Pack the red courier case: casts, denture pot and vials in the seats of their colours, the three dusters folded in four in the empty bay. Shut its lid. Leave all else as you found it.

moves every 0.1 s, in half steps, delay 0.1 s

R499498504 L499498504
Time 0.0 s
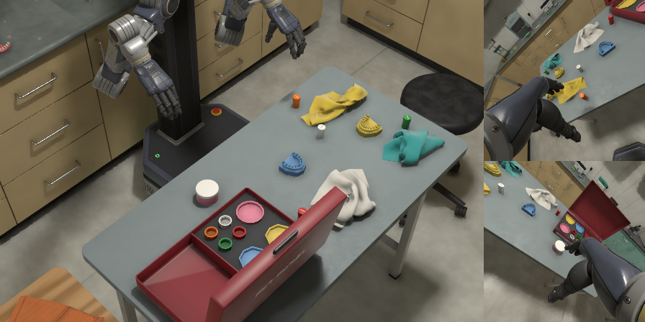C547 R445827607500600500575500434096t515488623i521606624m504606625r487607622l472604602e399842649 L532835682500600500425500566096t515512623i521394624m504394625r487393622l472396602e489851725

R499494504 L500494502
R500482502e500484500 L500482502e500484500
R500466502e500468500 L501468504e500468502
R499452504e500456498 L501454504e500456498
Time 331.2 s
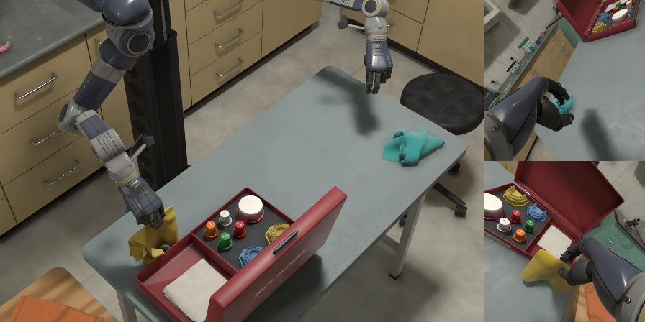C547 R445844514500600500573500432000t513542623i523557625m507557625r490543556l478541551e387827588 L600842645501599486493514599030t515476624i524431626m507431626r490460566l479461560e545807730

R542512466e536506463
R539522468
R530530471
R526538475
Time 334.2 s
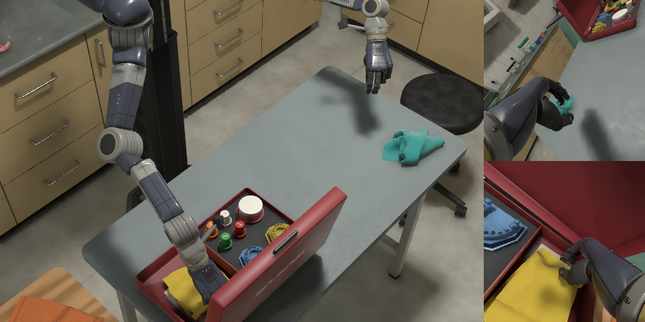C547 R486875477491599508573512433001t513541623i523557625m507557625r490543556l478541551e423813550 L600842645501599486493514599030t515476624i524431626m507431626r490460566l479461560e545807730

R497502497500494500500t504516493
Rt503510496i499494498m499493497r500499502l500499501
Rt502498500i500501500m499500499r500499504l501498506
Rt501489502i501507501m499506500r500498508l501498507
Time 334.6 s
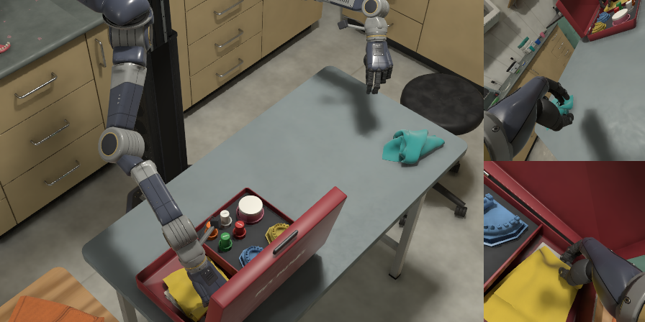C547 R485875476491599508576513436001t514541623i523557625m507557625r490542556l478541551e424812550 L600842645501599486493514599030t515476624i524431626m507431626r490460566l479461560e545807730

Rt501488502i501508501m499507500
Rr500500504l500500504
Rt500497500i500501500m500502500r500500502l500500502
Rr500500502
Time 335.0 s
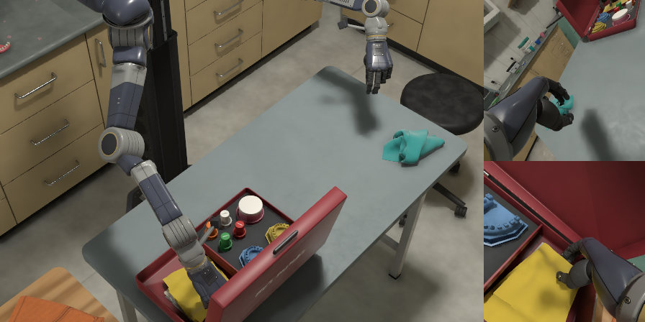C547 R485875476491599508576512436019t515530625i524564626m506564625r490540564l479539559e424812550 L600842645501599486493514599030t515476624i524431626m507431626r490460566l479461560e545807730

Rt500497500i500503500m500504500
Rt500495500i500504500
hold
hold
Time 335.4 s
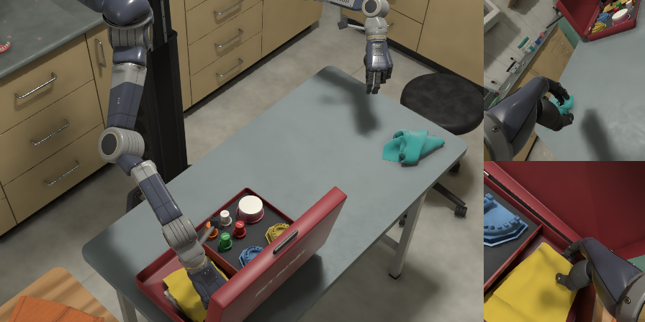C547 R485875476491599508576512436026t515526624i524567626m506567625r490540566l479539560e424812550 L600842645501599486493514599030t515476624i524431626m507431626r490460566l479461560e545807730

R498496501
R500490500497498497500
R502484499496500495500
R502478499495500494500
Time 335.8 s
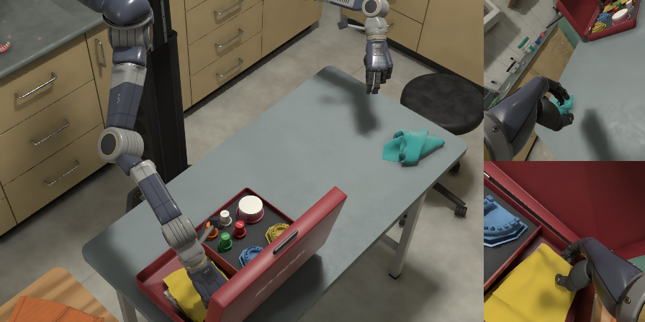C547 R486874476492599507576511436028t515525624i524568626m506568625r490540566l479539560e423812550 L600842645501599486493514599030t515476624i524431626m507431626r490460566l479461560e545807730

R502472499495500494500
R498466504496498495500
R495460510496498495500e477496501
R493454514496498495500
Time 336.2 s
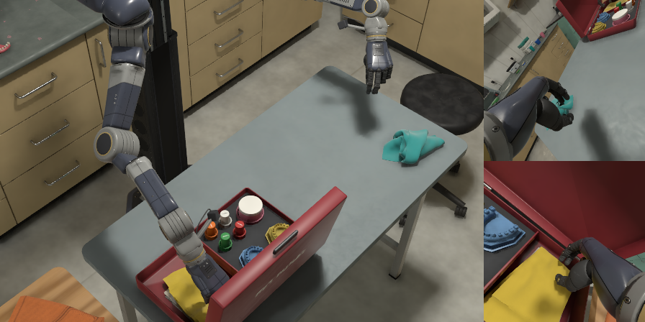C547 R486868476496600503577506437028t515525624i524568626m506568625r490540566l479539560e421813551 L600842645501599486493514599030t515476624i524431626m507431626r490460566l479461560e545807730

R493452517496496495500
R492454521498496494500
R493456525498496494500
R499462538499490498500
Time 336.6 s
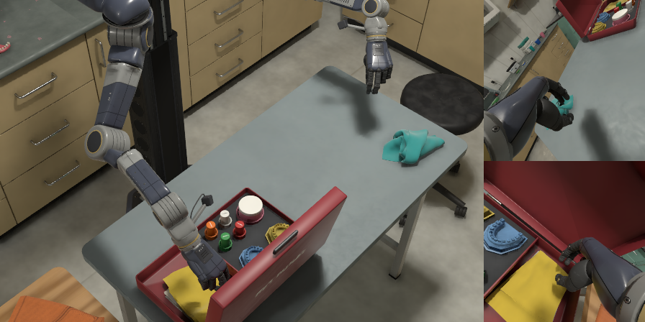C547 R485858480500600500579500438028t515525624i524568626m506568625r490540566l479539560e414814553 L600842645501599486493514599030t515476624i524431626m507431626r490460566l479461560e545807730

R505464554500482500500
R511466570500480500500
R515466580501480502500e481510514
R517468589503480500500e483510515
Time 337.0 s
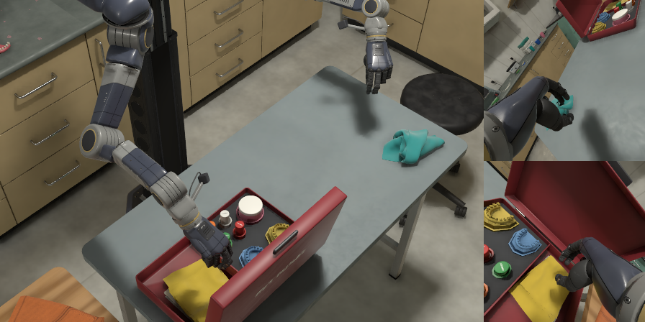C547 R487850492500600499586500449028t515525624i524568626m506568625r490540566l479539560e410816556 L600842645501599486493514599030t515476624i524431626m507431626r490460566l479461560e545807730

R522470595502480499500e489514518
R526472597500478500500e495514515
R526476597501478502500e499510511
R528480592503480500500e505508509
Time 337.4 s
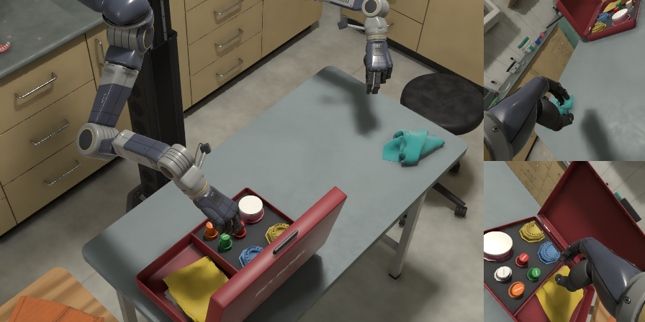C547 R492843513500600499593500463028t515525624i524568626m506568625r490540566l479539560e407820560 L600842645501599486493514599030t515476624i524431626m507431626r490460566l479461560e545807730

R531486587503480500500i500501500m500501500e510508505
R537492582500478500500e516508500
R543496582500478500500t500499500i500502500m500501500e521506497
R547500584503478500500e527504495
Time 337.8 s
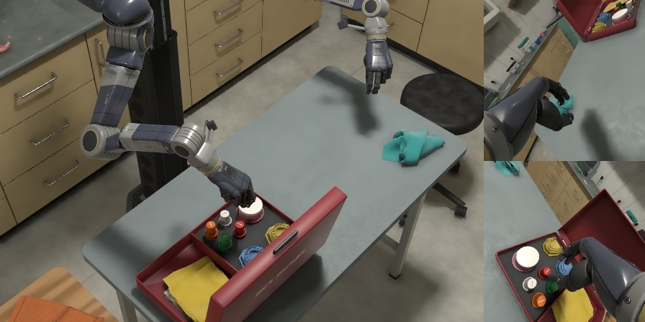C547 R500841532500600499598500478029t515525624i524569626m506569625r490540566l479539560e408822562 L600842645501599486493514599030t515476624i524431626m507431626r490460566l479461560e545807730

R551500585503476500500t500498500m500501500e530502492
R550498584500476500500e535500491
R549498582500478500500i500501500m500502500e538498488
R545500575502478499500m500501500e538496488
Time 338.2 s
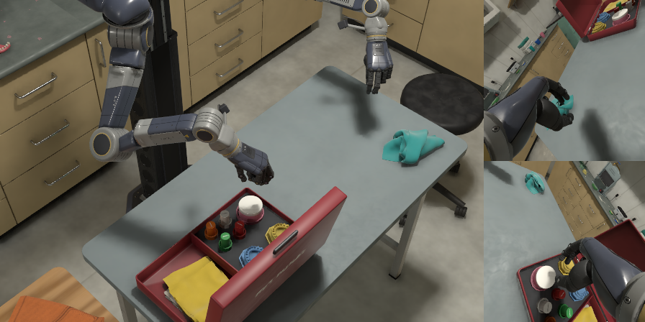C547 R511841550499600500600501496032t515523624i524570626m506570625r490540566l479539560e415822560 L600842645501599486493514599030t515476624i524431626m507431626r490460566l479461560e545807730

R540500563502478499500t500499500m500501500e536494487
R532500552500478500500
R522498540499480498500
R510498520500488497500
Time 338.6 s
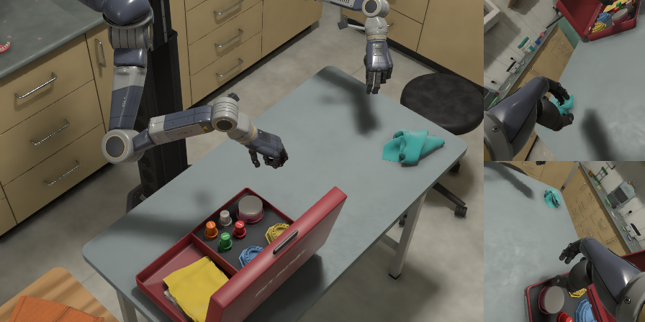C547 R520841564499600500599501512033t514523624i524571626m506571625r490540566l479539560e423821558 L600842645501599486493514599030t515476624i524431626m507431626r490460566l479461560e545807730

hold
hold
hold
hold
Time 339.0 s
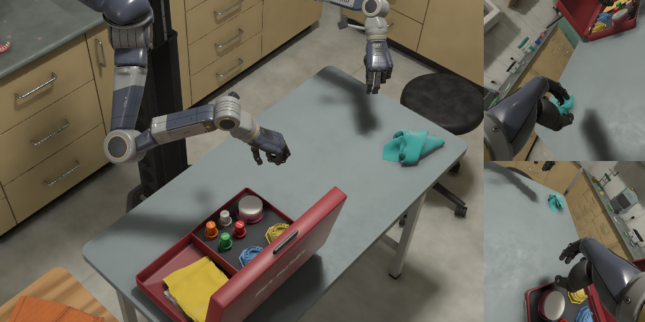C547 R521841565500600500599500516034t514523624i524571626m506571625r490540566l479539560e424821557 L600842645501599486493514599030t515476624i524431626m507431626r490460566l479461560e545807730

B501501500
B504508500
B509519500
R504500505 B514532500
B519543500
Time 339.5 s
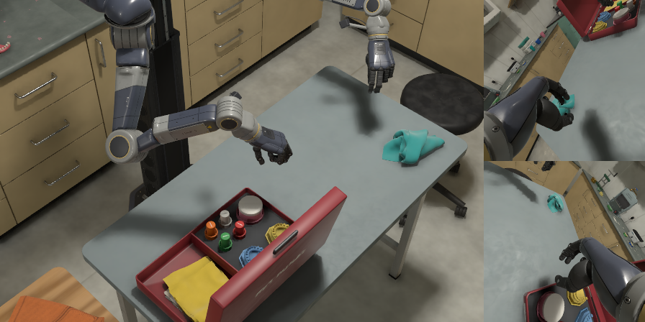C547 R523841566501600500599499516034t514523624i524571626m506571625r490540566l479539560e428821559 L602842646501599487493514599030t515476624i524431626m507431626r490460566l479461560e549807731

B523550500
B524554500
B524554500
B523551499
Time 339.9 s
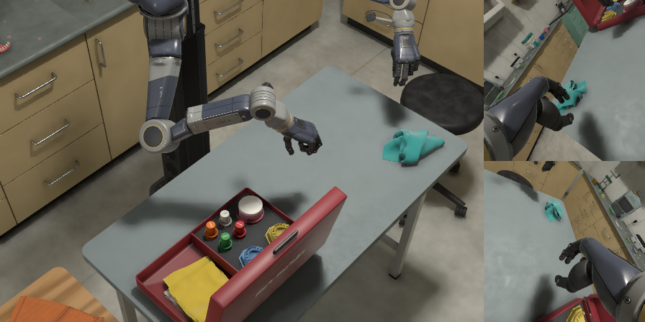C547 R546841577500600500599500516034t514523624i524571626m506571625r490540566l479539560e449821569 L625843656501599486493514599030t515476624i524431626m507431626r490460566l479461560e570807741

B521545500
B516536500
B511525500
B506512500
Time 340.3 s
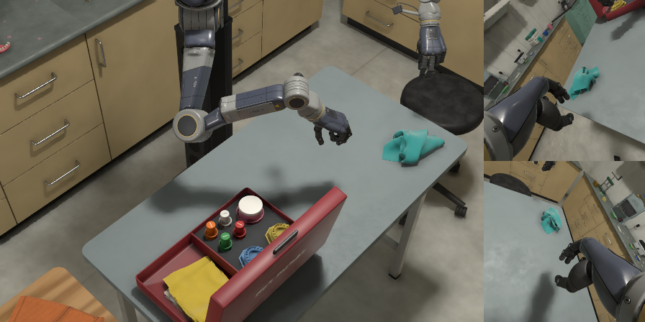C547 R566841586500600500599500516034t514523624i524571626m506571625r490540566l479539560e469821578 L645843666501599486493514599030t515476624i524431626m507431626r490460566l479461560e590807750

hold
hold
hold
hold
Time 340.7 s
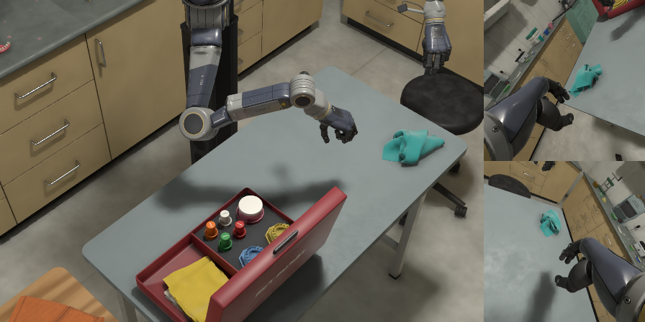C547 R568841587500600500599500515034t514523624i524571626m506571625r490540566l479539560e472821579 L647842666501599486493514599030t515476624i524431626m507431626r490460566l479461560e593807752

hold
hold
hold
hold
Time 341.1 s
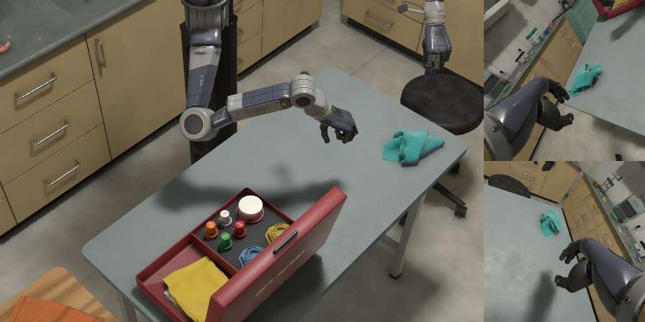C547 R569841587500600500599500516034t514523624i524571626m506571625r490540566l479539560e472821579 L648843667501599486493514599030t515476624i524431626m507431626r490460566l479461560e593807751

hold
R512506508500494500500
R534516518500488500500
R549524526500486500500
